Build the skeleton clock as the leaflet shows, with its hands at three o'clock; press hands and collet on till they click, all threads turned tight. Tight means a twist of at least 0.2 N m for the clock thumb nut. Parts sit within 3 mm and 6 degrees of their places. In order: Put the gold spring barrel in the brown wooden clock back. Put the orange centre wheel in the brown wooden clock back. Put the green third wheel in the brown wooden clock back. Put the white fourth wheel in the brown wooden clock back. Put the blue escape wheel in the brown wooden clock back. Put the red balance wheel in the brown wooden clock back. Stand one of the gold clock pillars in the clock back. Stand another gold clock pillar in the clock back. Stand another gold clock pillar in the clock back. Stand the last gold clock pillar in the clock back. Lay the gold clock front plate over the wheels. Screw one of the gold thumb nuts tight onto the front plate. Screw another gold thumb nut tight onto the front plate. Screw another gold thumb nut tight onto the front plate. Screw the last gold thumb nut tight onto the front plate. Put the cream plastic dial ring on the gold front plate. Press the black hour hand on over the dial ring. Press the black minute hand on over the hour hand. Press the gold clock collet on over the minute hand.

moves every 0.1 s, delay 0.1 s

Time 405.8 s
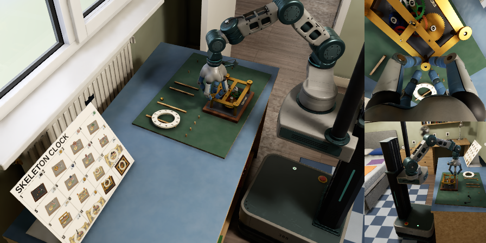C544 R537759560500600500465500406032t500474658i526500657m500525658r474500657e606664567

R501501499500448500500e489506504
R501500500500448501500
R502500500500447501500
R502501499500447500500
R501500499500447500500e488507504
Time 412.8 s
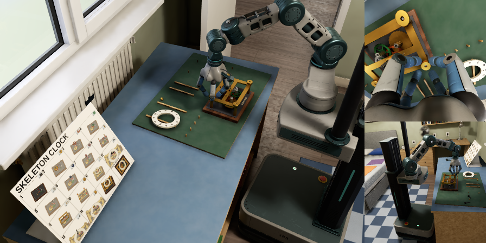C544 R537759560500600500400500498032t500475658i525500658m500525657r475500658e607665566

R502500499500444500500
R502501499500444500500e488507504
R502501499500443500500
R502500500500443500500
R501501500500444500500
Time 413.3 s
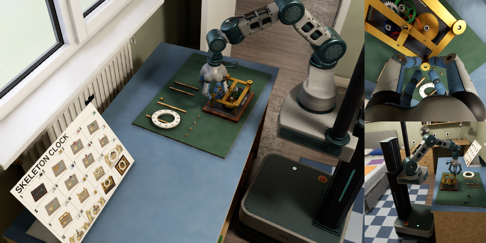C544 R537759559500600499451500413032t500475658i525500658m500525657r475500658e606664567

R501501499500444500500e488507504
R502500499500444501500
R502500500500444501500
R502501500500444500500
R501501499501444500500e488505503
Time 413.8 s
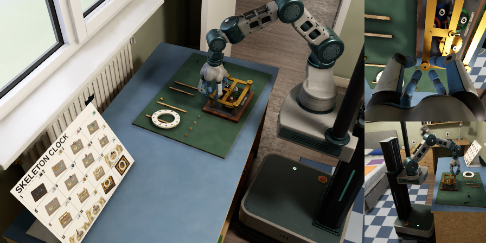C544 R537759560500600499549499413032t500475658i525500658m500525657r474500658e606663567

R502500499501447501500
R502500499500466500500
hold
hold
hold
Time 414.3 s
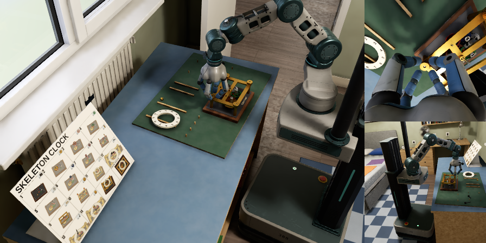C544 R537759560501600500590499457032t500475658i525500658m500525657r474500658e605662567

hold
hold
R501501499
R501502499
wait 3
R501504499500492501500t500505500i494500500m500495500r506500500
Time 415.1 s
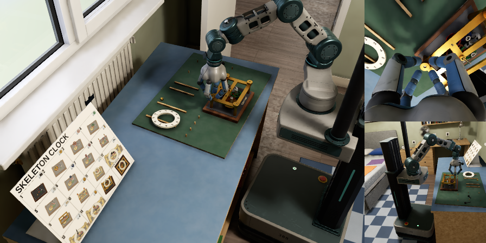C544 R537759559501600500590499457032t500475658i525500658m500525657r474500658e605662567

R501507499500485501500
R502505500500489500500t500505500i494500500m500495500
R502502500500501500500t500506500i494500500m500495500r506500500
R502501500500523500500t500506500i494500500m500495500r501500500e490511503
R502501499500543500500t500503499i496500498m500496499r505500498
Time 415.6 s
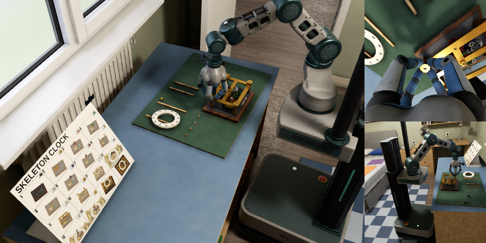C544 R537761559500600500593500464021t500481658i519500658m500521658r479500659e604662567

R502501499500553500500t500507495i488500493m500488494r513500493
R502502499500556500500t500512492i481500488m500481489r521500488
R501501500500556500500t500514492i478500488m500479488r523500488e490510504
R501500500500555500500i479500488r522500488
R501500500500555500500
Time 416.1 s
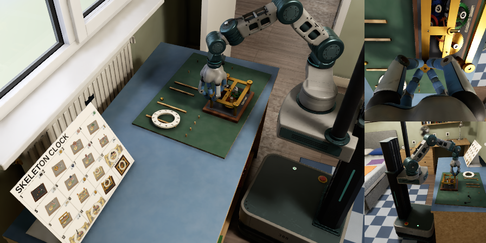C544 R537761559500600500523500403018t500482657i518500657m500519657r481500657e605664567

R501500500500555500500e491511503
R501500500500555500500
R501500500500555500500
R501500500500555500500
R501500500501555500500e490510503
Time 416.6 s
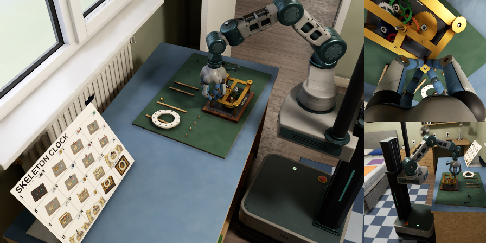C544 R537761559500600499430500428018t500482657i518500657m500519657r481500657e605665567

R501500501501556500500
R501500501500556500500
R501500501500555501500e490509504
R502500501500555501500
R502500501500556500500
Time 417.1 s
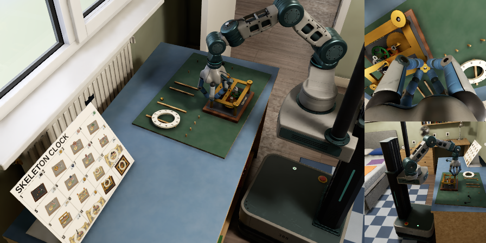C544 R537761559500600500402500521018t500482657i518500657m500519657r481500657e606666566

R502500501500556500500e489510504
R502500501500555500500
R502500501500555501500e491511504
R502500501500555500500
R502500501500556500500
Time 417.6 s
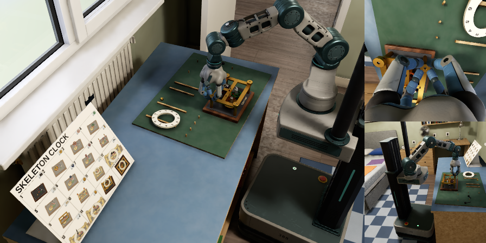C544 R537761559500600501465499594018t500482657i518500657m500519657r481500657e606667565

R502500501500556501500e491511504
R502500498500556501500i479500489m500486492
R501500494500556501500i481499490m500493496r520499489
R497499492499556502500t500525489i483498491m500500501r516498491e490511503
R498500495500557501500i482498491m500502502r511497494e490513503
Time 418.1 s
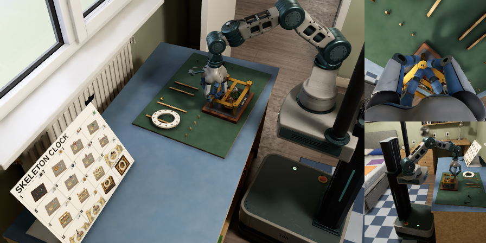C544 R538761560501600501560499580018t500472660i518500657m500509652r486500656e607669565

R499500497500553501500i481497489m500498499r514497492e488511504
R498500498500534501500i480496489m500496498r516496492
R500501500500514501500i479495488m500494496r518495490
Ri479495488m501491495r519495490
Ri479495488r519495490
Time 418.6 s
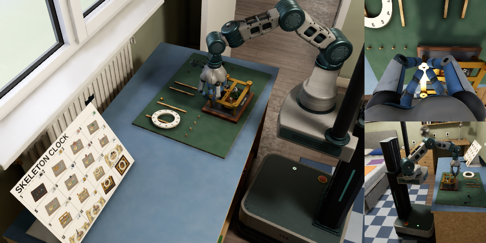C544 R537761559500600500595500531018t500477658i518500658m500514655r482500657e607670565

R501500500500499500500t500515493i484497491m500494497r514497492
R501497501500492500500t500505498i494499498m500498499r505499498
R501495501500483500500t500499500i501500500m500501500r499500500
R501494501500471501500t500497500i503500500m500503500r497500500
R501496500500461501500t500496499i505500499m500505500r496500499e490506505
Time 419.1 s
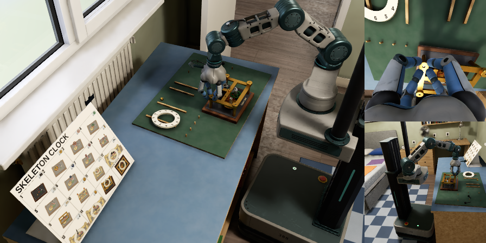C544 R537760559501600500588499547021t500476659i519500658m500515655r479500658e607669565

R502500499500456500500t500496500i504500500e489507505
R502501499500455500500t500499500i505500500m500505501r497500500
R502501500500456500500t500501500i503500500m500505502r498500500
R502501499500456500500m500505502e488506505
R502500499500456500500
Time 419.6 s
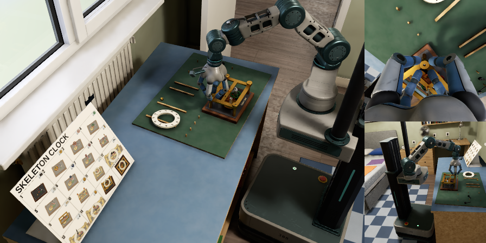C544 R537759560500600500528500596030t500473658i525500657m500522656r476500657e607667566

R502500499500458500500t500501499
R501501500500473500500
hold
hold
hold
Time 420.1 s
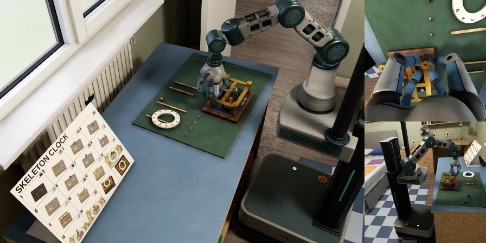C544 R537759560500600500480500598031t500474657i525500657m500524657r475500657e607667566

R502504499500492500500t500504500i495500500m500496500r504500500
R502506499500485500500
R502505500t500504500i495500500
R502503500500502500500t500504500i501500499m500496500r504500500
R503502500500523500500t500499500i501500499m500496500r504500500e490511504
